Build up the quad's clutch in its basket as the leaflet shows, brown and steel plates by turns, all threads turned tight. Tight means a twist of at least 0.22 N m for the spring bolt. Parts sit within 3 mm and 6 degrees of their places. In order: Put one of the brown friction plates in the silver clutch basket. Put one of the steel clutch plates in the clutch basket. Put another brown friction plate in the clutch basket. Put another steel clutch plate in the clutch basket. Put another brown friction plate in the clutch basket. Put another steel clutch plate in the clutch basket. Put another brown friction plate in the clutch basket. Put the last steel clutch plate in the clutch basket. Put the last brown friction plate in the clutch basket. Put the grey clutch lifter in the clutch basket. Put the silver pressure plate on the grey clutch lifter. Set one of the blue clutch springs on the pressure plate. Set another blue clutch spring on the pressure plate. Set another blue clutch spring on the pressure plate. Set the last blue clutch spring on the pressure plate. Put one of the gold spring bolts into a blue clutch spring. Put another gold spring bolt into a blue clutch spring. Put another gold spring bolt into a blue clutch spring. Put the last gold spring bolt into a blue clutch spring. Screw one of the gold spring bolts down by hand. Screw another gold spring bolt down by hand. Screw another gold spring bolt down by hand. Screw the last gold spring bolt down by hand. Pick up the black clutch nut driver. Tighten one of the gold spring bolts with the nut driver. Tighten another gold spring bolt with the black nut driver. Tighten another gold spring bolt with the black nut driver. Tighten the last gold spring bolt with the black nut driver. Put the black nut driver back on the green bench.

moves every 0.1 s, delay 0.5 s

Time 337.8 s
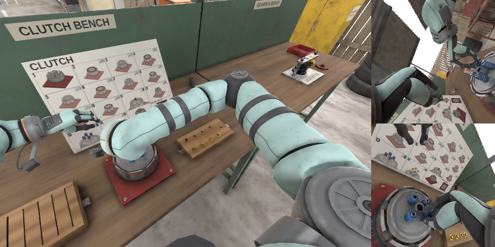C546 R471610326500600500497500600011t512528604i520551605m505551605e538558336 L437591335542570558429565473004t513473605i513448606m506463562e397598237 E471541

Rt501500500i500499500m500499500
Rt500499500i500501500m500501500
Rt500499500i500502500m500502500
Rt500498500i500503500m500503500
Rt500498500i500503500m500503500
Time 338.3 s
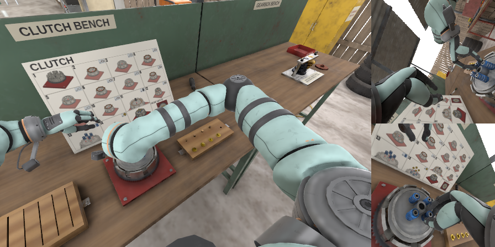C546 R471612326500600500497500600011t512528604i520551605m505551605e538560335 L437591335542570558429565473004t513473605i513448606m506463562e397598237 E471541

Rt500497500i500503500m500503500
hold
Rm500502500
hold
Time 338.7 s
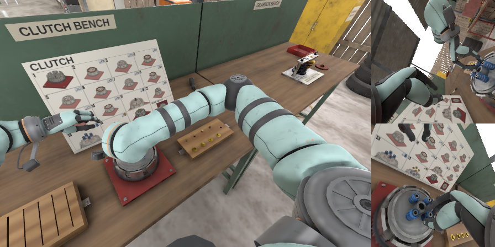C546 R471612326500600501497500600014t512526604i520553605m505553605e538560335 L437591335542570558429565473004t513473605i513448606m506463562e397598237 E471541

R501494499500499500500
R502487500500497500500
R506483502500494501500t501502500m500499500
R511483503501490501500t501506499i499498500m500497499
R517486505501486500500t501501500i499500500m500499500
R523489508501484501500t500504499i499498500m500498499
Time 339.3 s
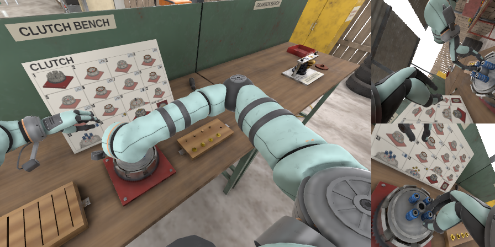C546 R471612326500600501497499600021t512523604i520556605m505557605e538560335 L437591335542570558429565473004t513473605i513448606m506463562e397598237 E471541

R526493510501483501500t500498500i500499500m500500501
R528496510502482501500e552517493
R530499511502482501500
R531501511501482501500t500499501
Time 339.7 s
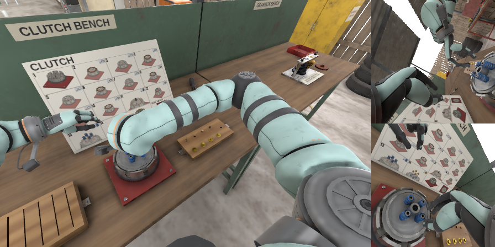C546 R473606327499600501488499599019t513524604i520556605m505556605e543558336 L437591335542570558429565473004t513473605i513448606m506463562e397598237 E471541

R530503511501482501500m500500499
R530505511502482500500
R530508511502482500500
R529511511501482501500
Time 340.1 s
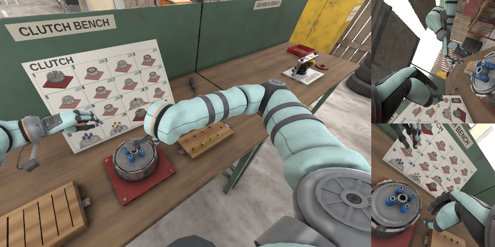C546 R484603331497600502462497593017t513525604i520555605m505555606e564563335 L437591335542570558429565473004t513473605i513448606m506463562e397598237 E471541

R527514510501482501500
R526518509501482501500
R523521508502483501500
R518523507502485502500
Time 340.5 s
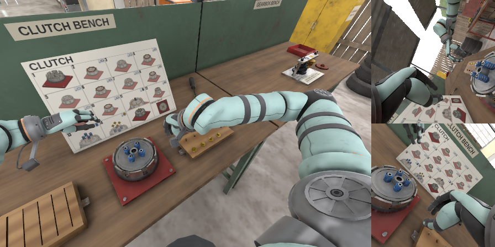C546 R497604336495600504439494579018t513524605i520555605m505555605e588563326 L437591335542570558429565473004t513473605i513448606m506463562e396598237 E471541

R513525505501487501500
R509527502501490500500
R505521500500493500500
R501510499
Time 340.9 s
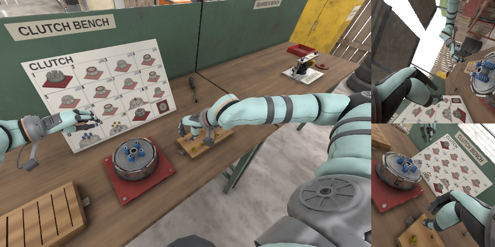C546 R510611342493600504420492559018t513524605i520555605m505555605e604556315 L437591335542570558429565473004t513473605i513448606m506463562e396598237 E471541

R500503499
hold
R499499498
hold
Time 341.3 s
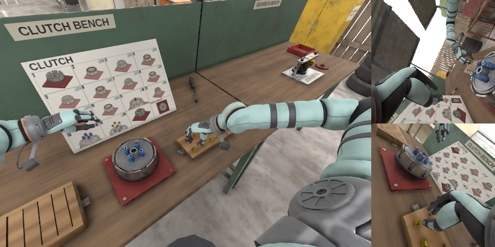C546 R516623344491599504410490542018t513524605i520555605m505555605e607556312 L437591335542570558429565473004t513473605i513448606m506463562e396598237 E471541

hold
hold
hold
hold
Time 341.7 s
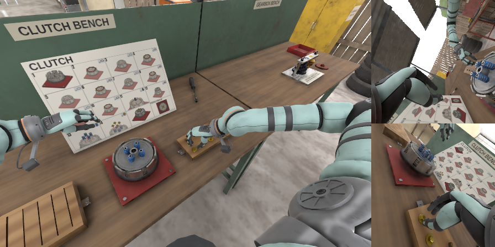C546 R517627345491599504409490539018t513524605i520555605m505555605e607557312 L437591335542570558429565473004t513473605i513448606m506463562e396598237 E471541

R499498498
hold
hold
hold
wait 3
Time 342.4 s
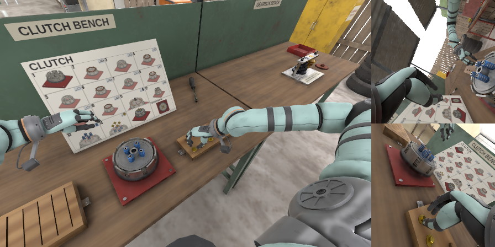C546 R516627344491599504409490539018t513524605i520555605m505555605e607558312 L437591335542570558429565473004t513473605i513448606m506463562e396598237 E471541

R501504499501500500500
R502509499
R502509499
R501508499
hold
R499500498
Rt500506500i500496500m500496500
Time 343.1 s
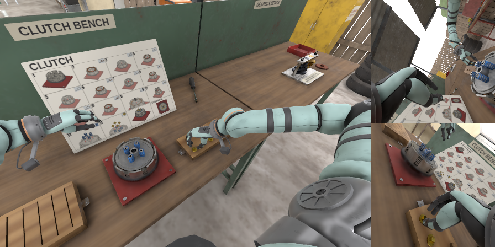C546 R517628344491599504409490539018t513524605i520555605m505555605e607559312 L437591335542570558429565473004t513473605i513448606m506463562e396598237 E471541

hold
Ri500496500m500496500
Rt501506499i500496500m500496500
Rt500506499i500496500m500496500
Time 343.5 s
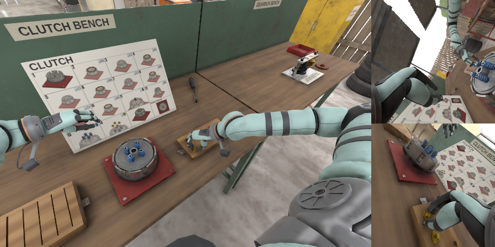C546 R517631345491599504409490539018t512525605i520555605m505555605e606561312 L437591335542570558429565473004t513473605i513448606m506463562e396598237 E471541

Ri500495500m500496500
Rt500501500i500499500m501500500
Rt501504499i499498499m500499499
Rt501508497i499497498m500497498
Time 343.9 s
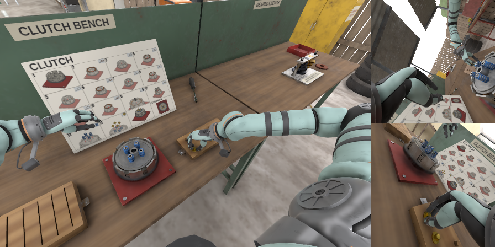C546 R517631345491599504409490539009t512529605i520551605m505551605e606561313 L436591335542570558429565473004t513473605i513448606m506463562e396598237 E471541

hold
R500496499t501508497i499496498m500496498
R500491499
R498483498
